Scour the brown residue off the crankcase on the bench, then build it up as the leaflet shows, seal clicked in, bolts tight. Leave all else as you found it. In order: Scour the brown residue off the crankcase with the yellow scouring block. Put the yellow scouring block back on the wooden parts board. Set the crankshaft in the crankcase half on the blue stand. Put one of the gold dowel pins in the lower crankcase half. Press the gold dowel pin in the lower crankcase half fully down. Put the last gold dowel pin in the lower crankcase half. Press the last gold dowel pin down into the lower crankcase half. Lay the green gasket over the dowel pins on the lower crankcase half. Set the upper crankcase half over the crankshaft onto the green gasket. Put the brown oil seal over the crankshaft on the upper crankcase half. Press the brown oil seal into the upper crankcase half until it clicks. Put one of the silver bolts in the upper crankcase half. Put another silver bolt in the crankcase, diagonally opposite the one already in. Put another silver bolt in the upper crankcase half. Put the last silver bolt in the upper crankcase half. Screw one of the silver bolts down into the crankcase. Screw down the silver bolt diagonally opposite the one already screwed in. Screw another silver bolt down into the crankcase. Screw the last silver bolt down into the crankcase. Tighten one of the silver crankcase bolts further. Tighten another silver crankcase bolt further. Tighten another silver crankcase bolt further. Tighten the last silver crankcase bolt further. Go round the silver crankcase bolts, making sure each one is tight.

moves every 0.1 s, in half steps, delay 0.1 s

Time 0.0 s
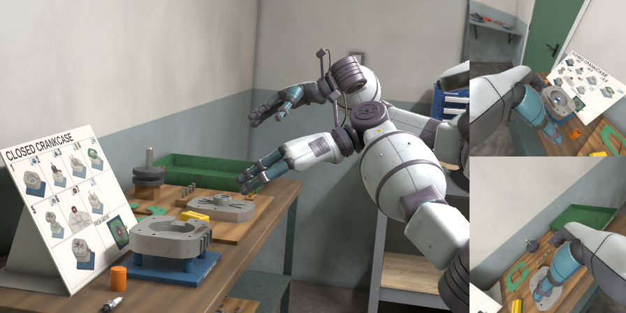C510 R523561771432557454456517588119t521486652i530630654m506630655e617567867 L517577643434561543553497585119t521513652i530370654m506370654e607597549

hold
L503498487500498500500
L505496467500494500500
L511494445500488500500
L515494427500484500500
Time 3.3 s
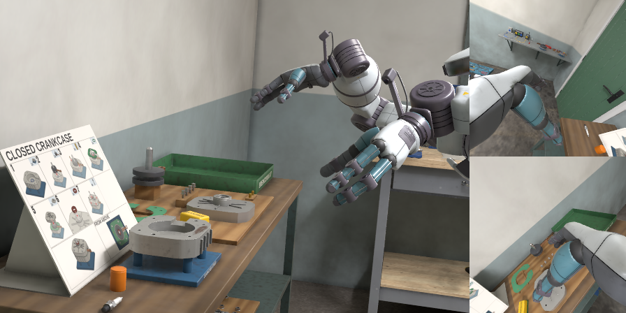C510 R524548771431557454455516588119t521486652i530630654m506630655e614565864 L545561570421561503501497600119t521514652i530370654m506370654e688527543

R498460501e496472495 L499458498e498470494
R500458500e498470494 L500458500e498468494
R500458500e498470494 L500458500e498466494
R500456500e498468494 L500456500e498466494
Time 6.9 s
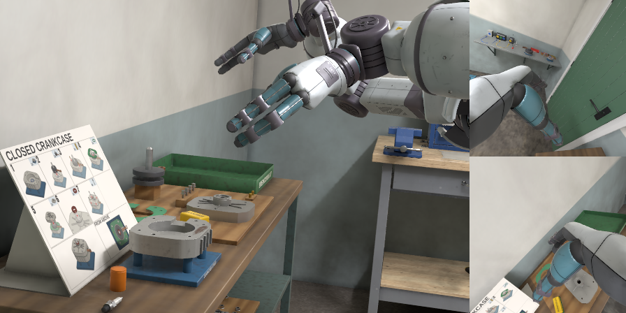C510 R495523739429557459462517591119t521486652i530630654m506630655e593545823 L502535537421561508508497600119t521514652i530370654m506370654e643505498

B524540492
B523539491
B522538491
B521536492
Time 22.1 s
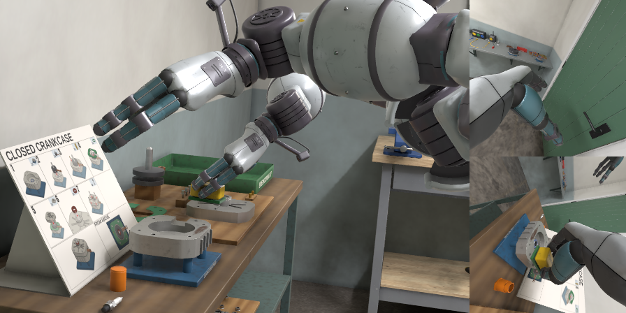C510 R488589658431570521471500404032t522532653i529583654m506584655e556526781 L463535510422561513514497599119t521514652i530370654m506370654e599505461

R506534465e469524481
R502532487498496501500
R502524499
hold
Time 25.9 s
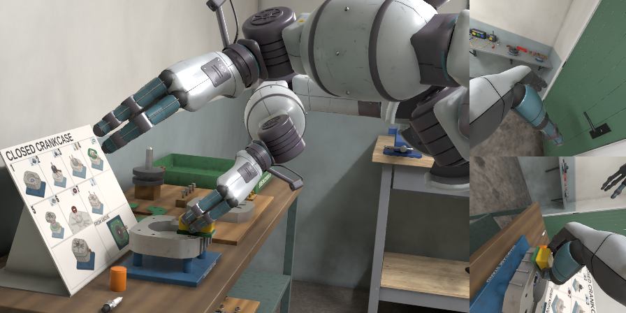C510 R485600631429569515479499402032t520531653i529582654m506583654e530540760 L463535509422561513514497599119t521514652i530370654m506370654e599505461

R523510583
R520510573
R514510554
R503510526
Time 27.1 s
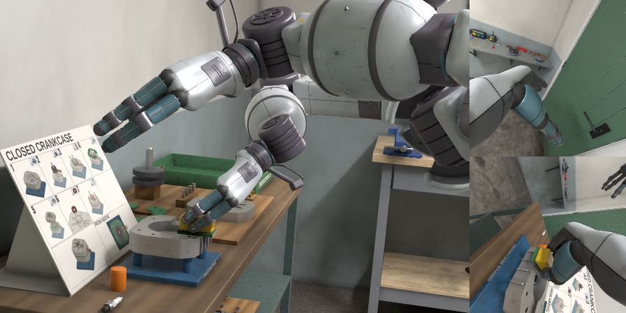C510 R484600629430569516478500402032t520531653i530582654m506583654e531543761 L463535510422561513514497599119t521514652i530370654m506370654e599505461

R499508507
R509510536
R516510562
R522510580
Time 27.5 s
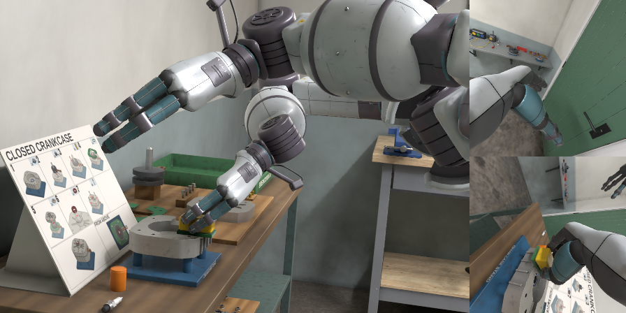C510 R485600631429569515479500402032t521531653i530583654m506584654e531544760 L463535509422561513514497599119t521514652i530370654m506370654e599505461

R523510586
R519510572
R513510552
R504510523
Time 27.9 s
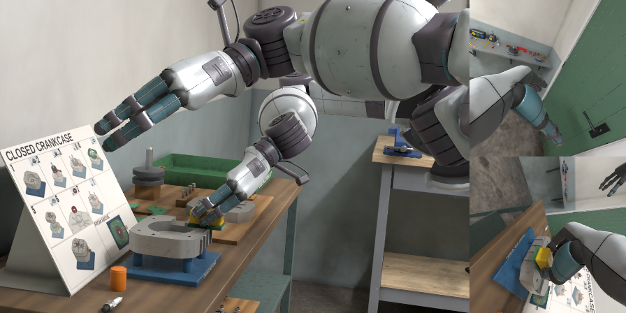C510 R489600646429569515479499402032t521531653i530582654m506584654e545543774 L463535510421561513514497599119t521514652i530370654m506370654e599505461

R495510496
R488510466
R480510440
R474510425
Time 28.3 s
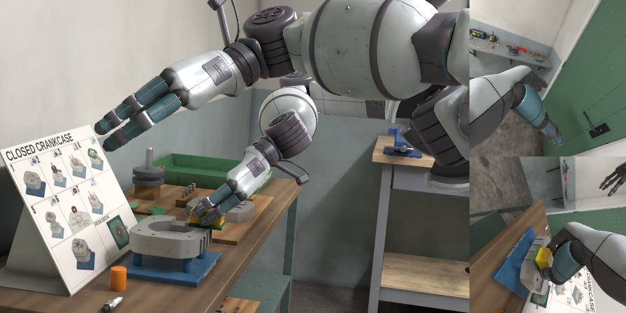C510 R489600644429569515478500402032t521531653i530582654m506583654e546544774 L463535510422561513514497599119t521514652i530370654m506370654e599505461

R473510419
R479510429
R485510449
R491510471
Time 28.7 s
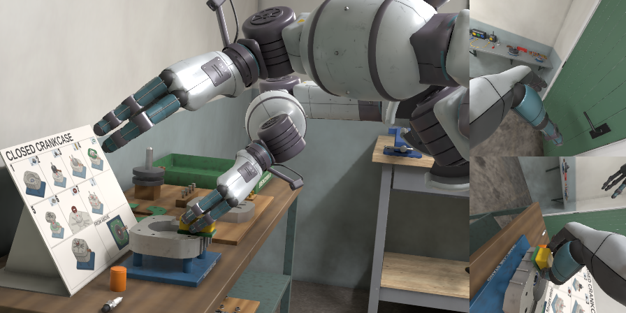C510 R484600629430569516478500402032t521531653i530582654m506583654e532547761 L463535510422561513514497599119t521514652i530370654m506370654e599505461

hold
hold
hold
R497506499
R498490501
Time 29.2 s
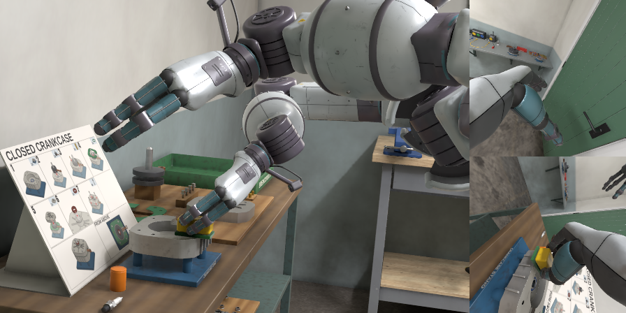C510 R484600627430569516478500402032t521531653i530582654m506583654e529548757 L463535510422561513514497599119t521514652i530370654m506370654e599505461

R498472508e504470507
R500464532e524460530
R502468561e551462559
R506478588e578472578
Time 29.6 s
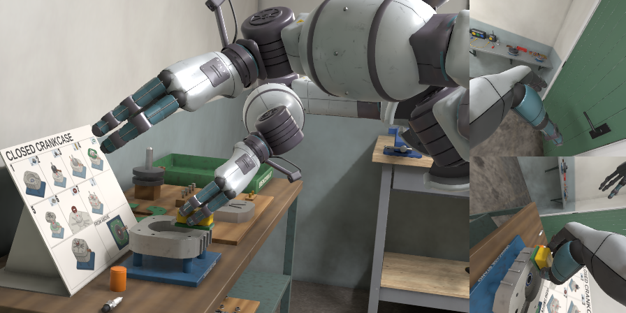C510 R483595631430570516479500402032t523531653i531582654m506583654e530543760 L462535509422561513514497599119t521514652i530370654m506370654e599505461

R504480601e594474583
R504484605e605472586
R501484605
R504488601
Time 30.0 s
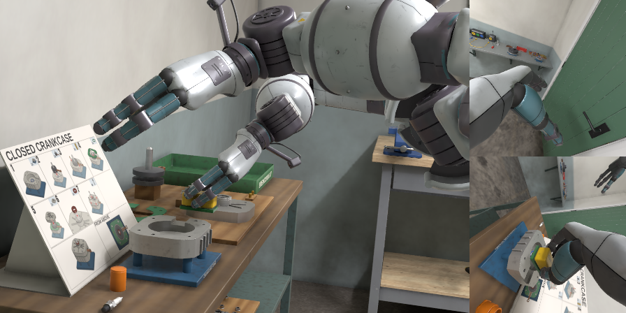C510 R484591651430569515479500402032t523531653i531582654m506583654e548537776 L463535510422561513514497599119t521514652i530370654m506370654e599505461

R503484595
R503488583
R501488568e576480533
R501492550e556482522
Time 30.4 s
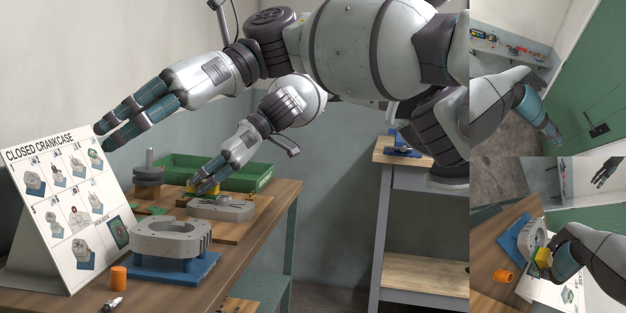C510 R485589670430569515479500402032t523531653i531582654m506583654e570534789 L463535510422561513514497599119t521514652i530370654m506370654e599505461

R499494535e536490512
R501500518502502499500e518498508
Re504498503
R500498500
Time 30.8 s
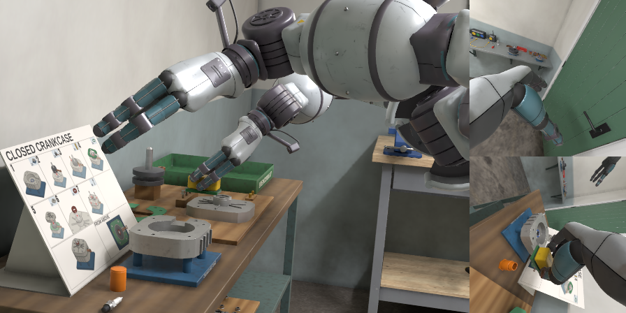C510 R485588676430569516478500402032t523531653i531582654m506583654e579532793 L463535510422561513514497599119t521514652i530370654m506370654e599505461

hold
hold
R496508518500508500500
R493518536500516500500
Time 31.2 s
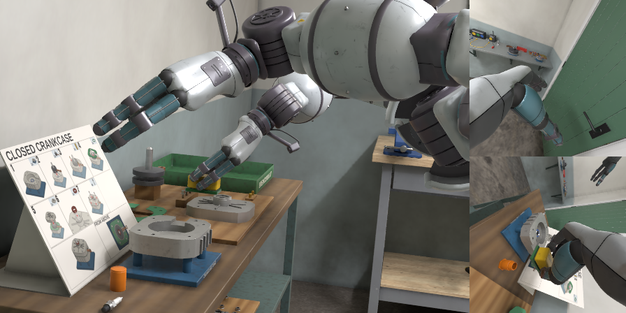C510 R485588676430569516478500403032t523531653i531582654m506583654e579531793 L463535510422561513514497599119t521514652i530370654m506370654e599505461

R492524555500522500500
R489524563500526500500
R487520571500532500500
R486520574500536500500e524514507
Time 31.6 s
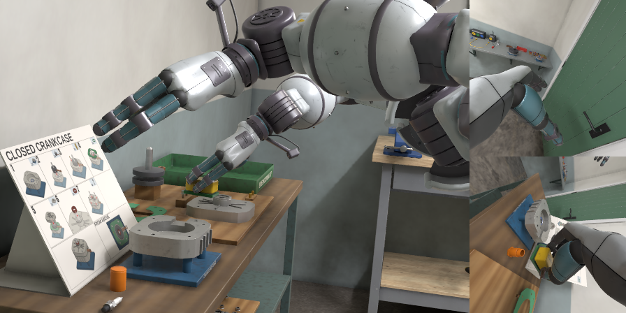C510 R483592688434570527462500407032t523531653i531582654m506583654e584535794 L463535510422561513514497599119t521514652i530370654m506370654e599505461

R486526574500536500500e522514506
R484536571501534502500e517520506
R488550560501528502500e507524501
R491556546502522499500
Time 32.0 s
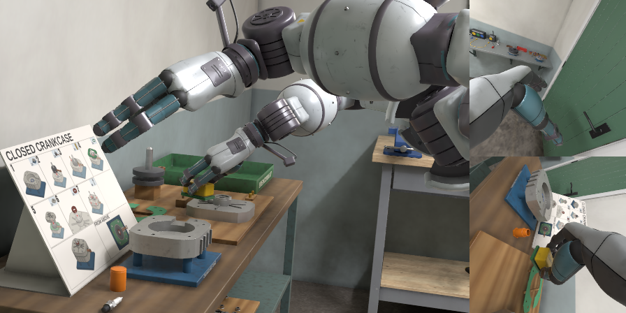C510 R481598703442570542441500419032t523531653i531582654m506583654e589539796 L463535510422561513514497599119t521514652i530370654m506370654e599505461

R495554528502514499500
R497548515
R499546507500502500500
R500544504
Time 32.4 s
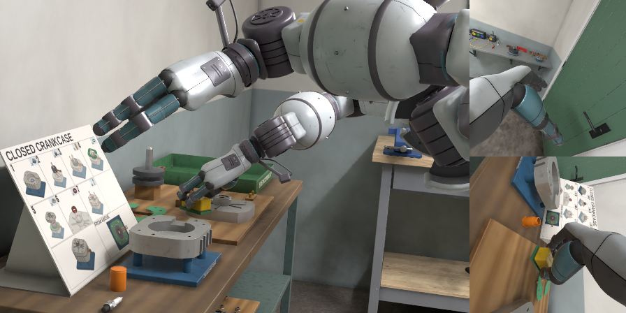C510 R480609709446570547434500425032t523531653i531582654m506583654e589544795 L463535510422561513514497599119t521514652i530370654m506370654e599505461

R500540500
R500534500
R500520500
hold
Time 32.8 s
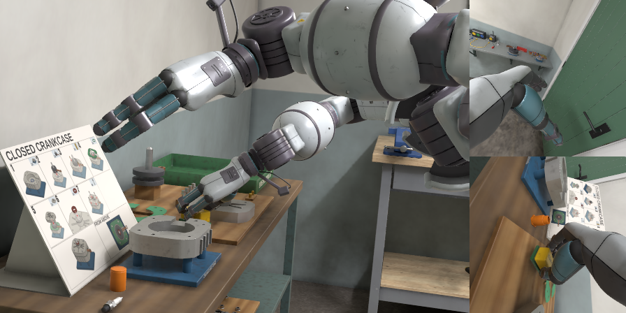C510 R480617710446570547434500425032t523531653i531582654m506583654e588548795 L463535510422561513514497599119t521514652i530370654m506370654e599505461

Rt504541485i499474491
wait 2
R500502500
R500508500
R500512500
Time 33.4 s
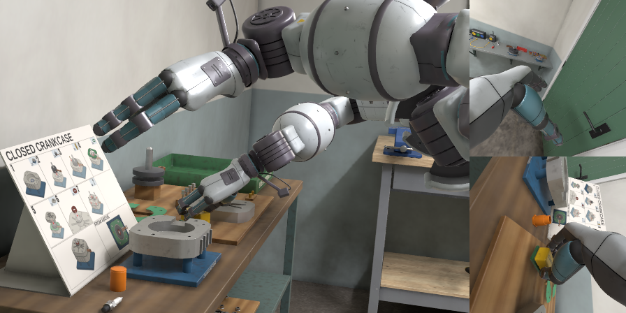C510 R480617709446570547434500425032t522531653i530582654m506583654e588548795 L463535510422561513514497599119t521514652i530370654m506370654e599505461

R500512500
R500512500
R500512500
R500500500
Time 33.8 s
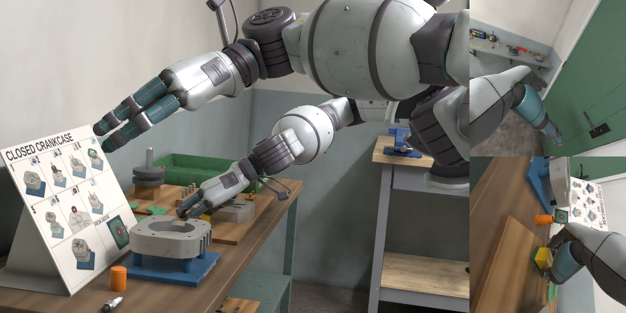C510 R480620709446570547434500425032t522531653i530582654m506583654e588550795 L463535510422561513514497599119t521514652i530370654m506370654e599505461

hold
hold
hold
hold
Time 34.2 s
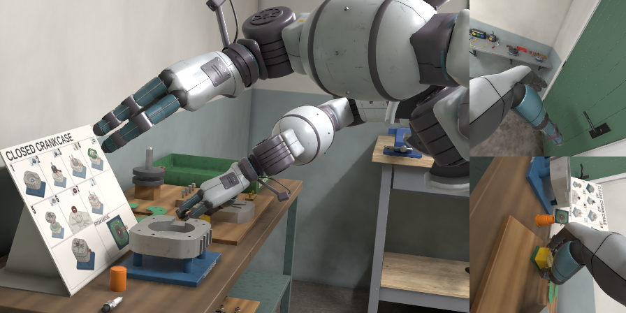C510 R480620709446570547434500425032t522531653i530582654m506583654e588550795 L463535510422561513514497599119t521514652i530370654m506370654e599505461

hold
Rt504538486i499475491
Rt502519495i499488497m500493498
Rt501500500i501500500m500500501
Rt500499500i501501500m500501500
hold
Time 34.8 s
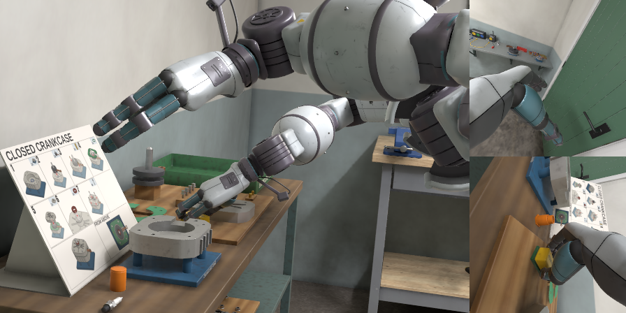C510 R480619709446570547434500425034t522529653i530584655m506584655e588550795 L463535510422561513514497599119t521514652i530370654m506370654e599505461

Rt500500499i500501500m500501499
Rt500499500m500502500
Rt500496500i500505500m500505500
Rt500493500i499510500m500508500
Rt500492500i499511500m500510500
Rt500495500i499507500m500506500
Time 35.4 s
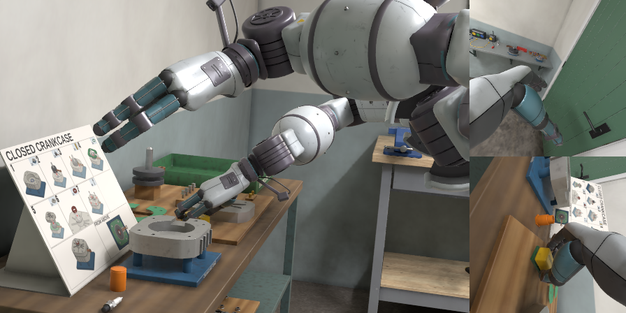C510 R480620710446570547434500425044t522525653i530589655m506589655e588550795 L463535510422561513514497599119t521514652i530370654m506370654e599505461

Ri500502500m500503500
Rt500501500i500499500m500499500
R503488498t500498500i500502500m500503500
R506472494t500494500i500506500m500506500
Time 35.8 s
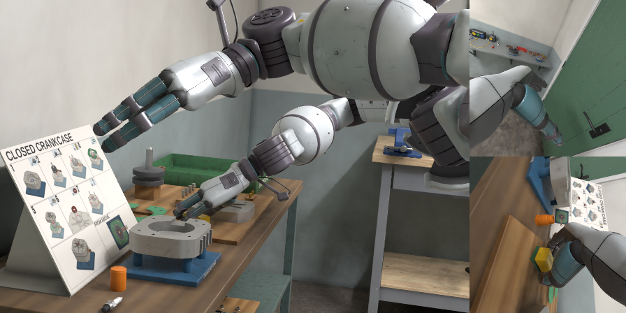C510 R480619709446570547434500425055t522520653i530595655m506595655e588550795 L463535510422561513514497599119t521514652i530370654m506370654e599505461

R508452493t500491500i500509500m500510500
R511440491t500489500i500511500m500511500
R511436491t500489500i500511500m500511500
R510440490t500488500i500511500m500511500e502472503
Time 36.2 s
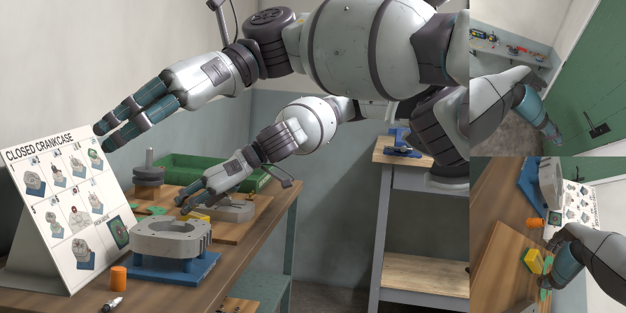C510 R482609708446570547434500425076t522510653i530606655m506606655e589547795 L463535510422561513514497599119t521514652i530370654m506370654e599505461

R507450492t500488500i500511500m500511500e499472503
R506464494t500488500i500511500m500511500
R503478498t500489500i500511500m500511500
Rt500490499m500511500
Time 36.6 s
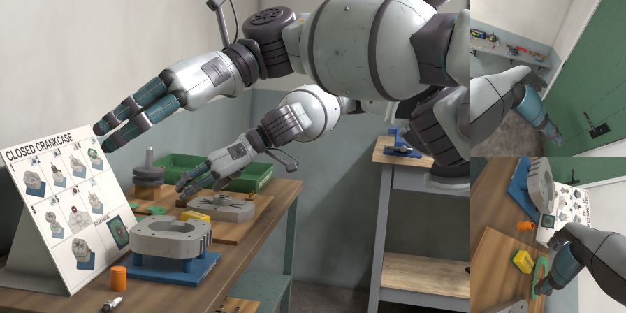C510 R483600707446570547434500425105t521495653i530621655m505620655e590542796 L463535510422561513514497599119t521514652i530370654m506370654e599505461

Rt500493499i500506499m500508500
hold
Ri500503499
hold
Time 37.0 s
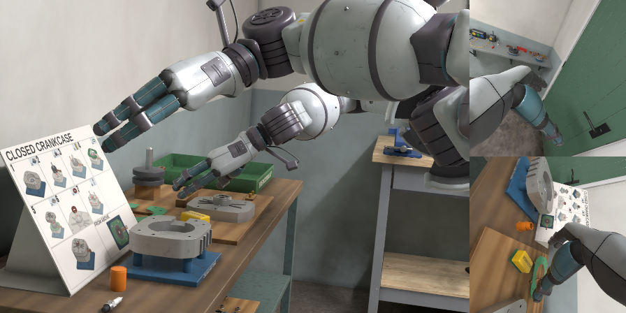C510 R483600707446570547434500425119t521486652i530629654m505630655e590541796 L463535510422561513514497599119t521514652i530370654m506370654e599505461

hold
Ri502500500m502501499
Ri503500500m503501499
hold
Ri502501500m502500500
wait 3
R500478500
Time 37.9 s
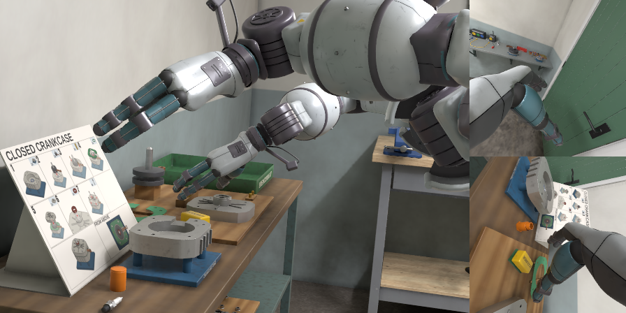C510 R483600707446570547434500425119t521486652i534630654m509631654e590541796 L463535510422561513514497599119t521514652i530370654m506370654e599505461

R500454500t500505501i500496501m500498500
R497430506t500509502i500492501m500494500
R492422518497502499500t500511501i500490500m500491500
R474430547492506493500t500512501i500490500m500489500
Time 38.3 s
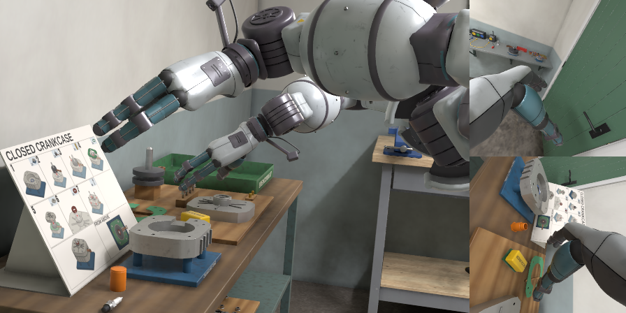C510 R483592707446570547434500425117t521490652i533626655m509628654e591538796 L463535510422561513514497599119t521514652i530370654m506370654e599505461

R457448575483510486500t500508500i500490500m500489500e536466507
R445466595480512484500i500490500m500489500
R442474601478512485500t500501498i500489500m500489500
R442484601477512483500t500504499i500489500m500489500
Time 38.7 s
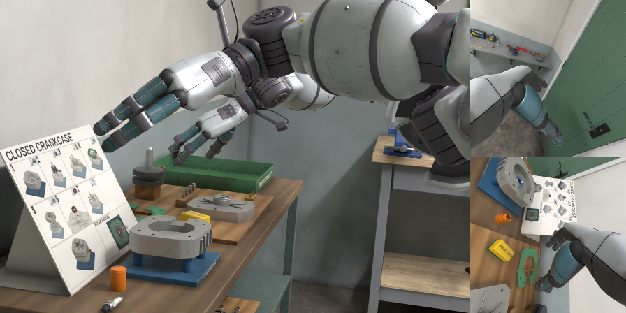C510 R476580720454578543430498429091t521503654i533612655m509615654e597532798 L463535510421561513514497599119t521514652i530370654m506370654e599504461

R443486603476514481500t500508500i500489500m500489500
R443492603476514481500t500510500i500489500m500489500
R440494602476514481500t500511500i500495500m500489500e482490496
R440496602476514481500t500511500i500495500m500495500e475492496
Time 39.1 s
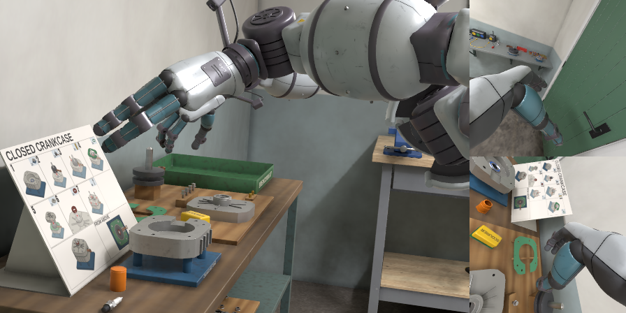C510 R466578740468589532424496436070t522509653i533598655m509601654e599531798 L463535510422561513514497599119t521514652i530370654m506370654e599504461

R440498602476514481500t500511500i500496500m500495500e464494493
R444504600476514481500t500503500m500498500e456502490
R444496600477514483500t501514498i499490499m500490498e455498489
R447504598480512484500t499500500i500499500m500499500e444504486
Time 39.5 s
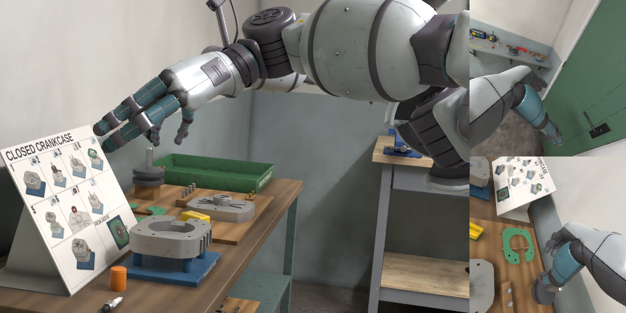C510 R454578760483597518417496444052t522521653i533593655m509593654e592530796 L463535510421561513514497599119t521514652i530370654m506370654e599505461

R448506596483510486500t500501500i501500500m500499500e440504483
R453506584486510487500i501504500m500504501e439506481
R459504571490508490500e448500481
R471506551491508491500i500501500
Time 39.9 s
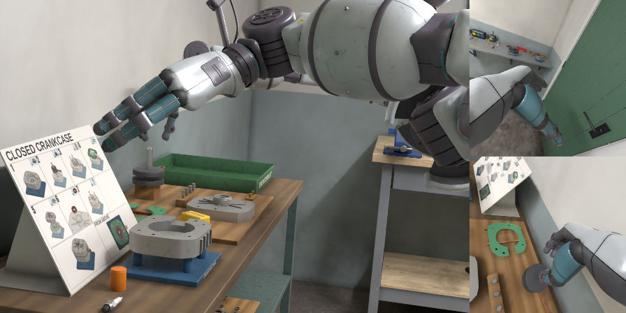C510 R445579779495600505413498450047t521524653i534591654m509591654e580531793 L463535510422561513514497599119t521514652i530370654m506370654e599505461

R479502537494506494500
R490502519
hold
hold
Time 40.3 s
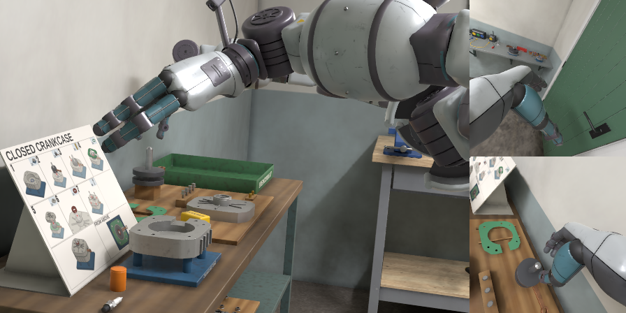C510 R440580787500600500411500454048t522524653i534592654m509592654e573531790 L463535510422561513514497599119t521514652i530370654m506370654e599505461

hold
hold
R506518494t500501500
R513534490t500507500i499497500m500497500
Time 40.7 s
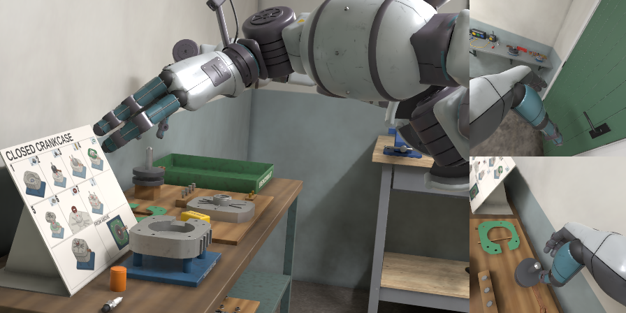C510 R440579787500600500411500454048t522524653i534592654m509592654e573531790 L463535510422561513514497599119t521514652i530370654m506370654e599505461

R515544489t500501500i500499500m500499500
R509538492t500502500i500497500m500497500
R504538495t501512498i500494499m500494499
R502536499t500500501i500499500m500499500
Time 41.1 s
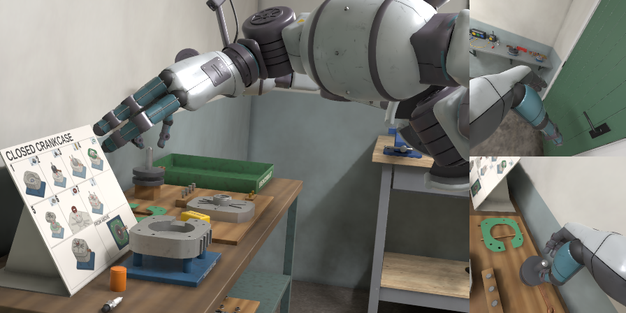C510 R442587785500600500411500454043t522527653i534590654m509590654e576534791 L463535510422561513514497599119t521514652i530370654m506370654e599505461

R500534500t500504500i500498500m500498500e500506500
R500530500t499494501i500502501m500502501
R500516500
hold
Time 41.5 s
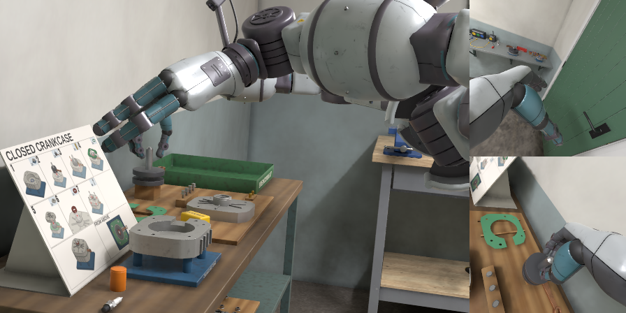C510 R442593785499600500411500454036t522531653i534587654m509588654e576536792 L463535510422561513514497599119t521514652i530370654m506370654e599505461

Rt500499500
R500500500t500505500i500496500m500496500
Rt500506500i500494500m500495500
Ri500494500m500495500
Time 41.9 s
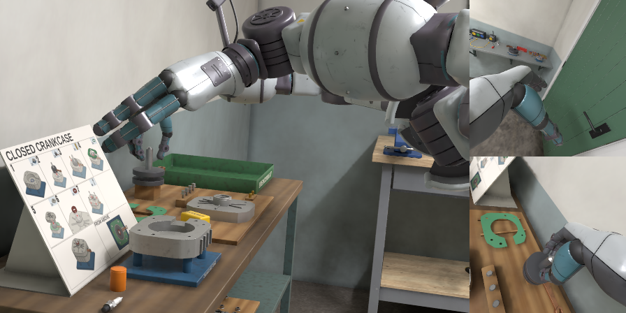C510 R443594785500600500411500454036t521530653i534587655m509587655e576536792 L463535510422561513514497599119t521514652i530370654m506370654e599505461

Rt500504500i500494500m500495500
Rt500504500i500494500m500495500
Rt500504500i500494500m500495500
Rt500504500i500494500m500495500
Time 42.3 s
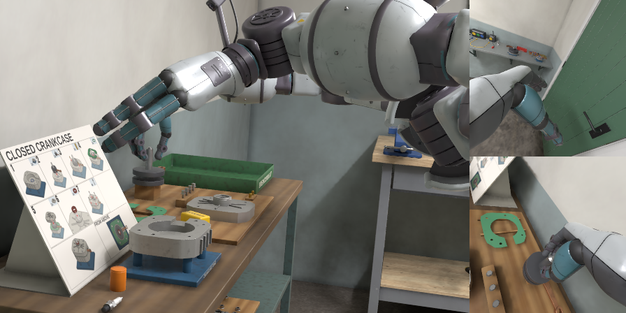C510 R443594785500600500411500454024t522535653i534579655m509580655e576536792 L463535510422561513514497599119t521514652i530370654m506370654e599505461

Rt500504500i500494500m500495500
Rt500505500i500494500m500495500
Rt500505500m500498500
Rt500505500i500499500m500500499
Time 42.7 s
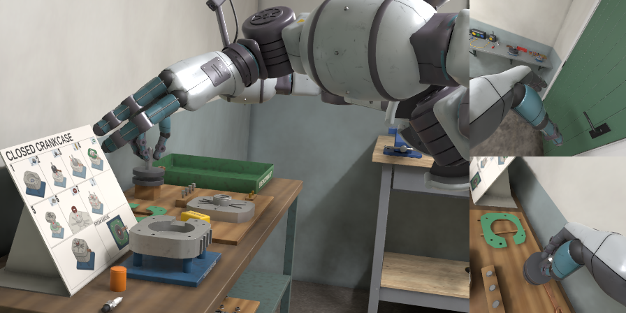C510 R442594785499600500411500454013t522541653i534573655m509575655e576536792 L463535510422561513514497599119t521514652i530370654m506370654e599505461

Rt500506498i499495498m500496498
Rt502519493i498488495m499489495
Rt503530487i497481493m499482493
Rt503526489i497485494m499485493
Rt503526490
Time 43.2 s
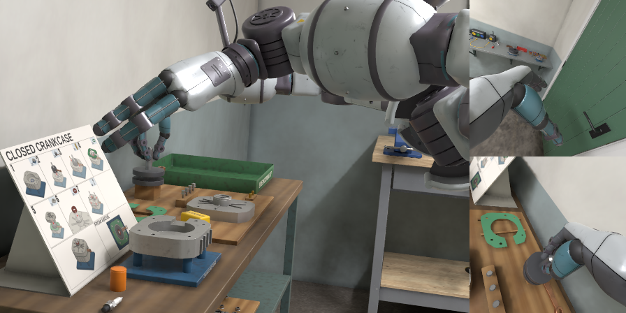C510 R443595785500600500411500454007t522544653i535569654m509574654e576536792 L463535510422561513514497599119t521514652i530370654m506370654e599505461

Rt503527489m499485493
Rt503530487i496485494m499484492
Rt504534485i496484493m499482492
Ri496483493
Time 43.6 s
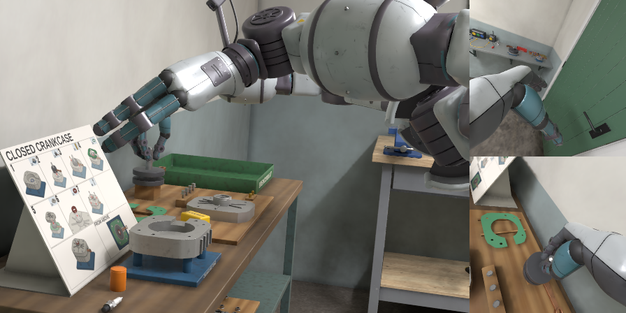C510 R443595785500600500411500454007t522544652i534569654m508574654e576536792 L463535510422561513514497599119t521514652i530370654m506370654e599505461

R498496501
R498492501m499482491
R498490501
R498486501
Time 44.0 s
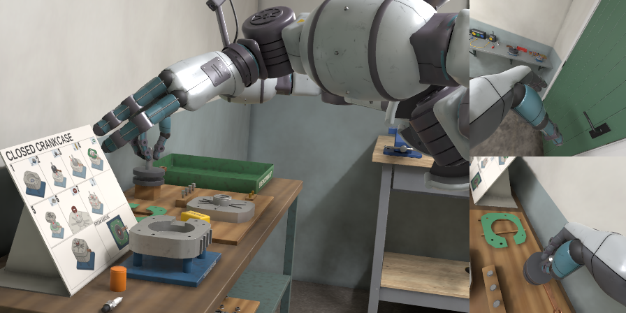C510 R443595785500600500411500454007t522544653i534569654m508573654e576536792 L463535510422561513514497599119t521514652i530370654m506370654e599505461

R498482501
R498480501
R500476500
R501476497
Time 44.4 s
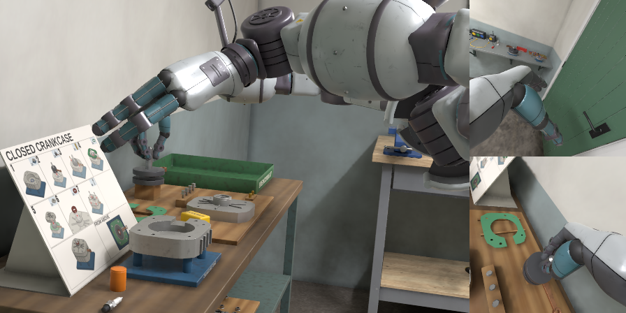C510 R443594785500600500411500454007t522544653i534569654m508574654e576536792 L462535510422561513514497599119t521514652i530370654m506370654e599505461

R501476497500500500500
hold
hold
hold
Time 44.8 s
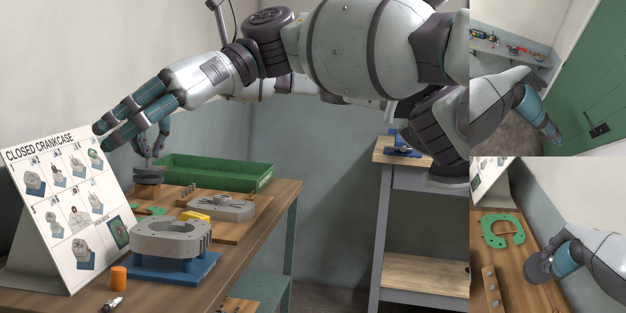C510 R442593785500600500411500454007t522544653i534569654m508574654e576536791 L462535510422561513514497599119t521514652i530370654m506370654e599505461

R503462496
R503438494
R506404478
R512402456e513466502
R518418426e514466504
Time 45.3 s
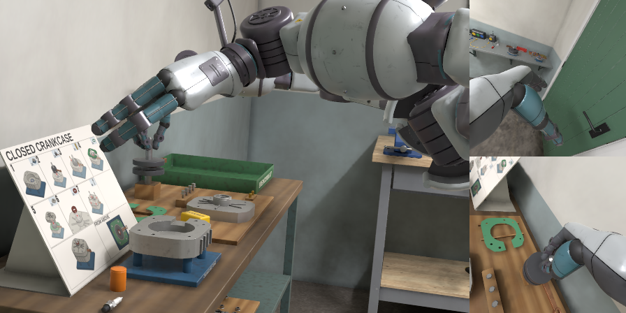C510 R443585784500600500411500454007t522544653i533569654m508574655e576533792 L462535510422561513514497599119t521514652i530370654m506370654e599505461

R525444401e519474505
R527458389501498502500e522480506
R526458387e514484504
R524460388e507480501
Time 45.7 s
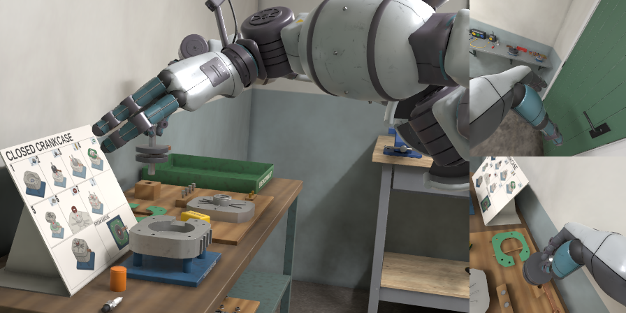C510 R446574766500600500411500454007t522544653i533569654m508574655e580528793 L462535510422561513514497599119t521514652i530370654m506370654e599505461

R526464387500500500500e499482498
R528470386e496482497
R527476384e490486494
R525478385501500502500e484484493
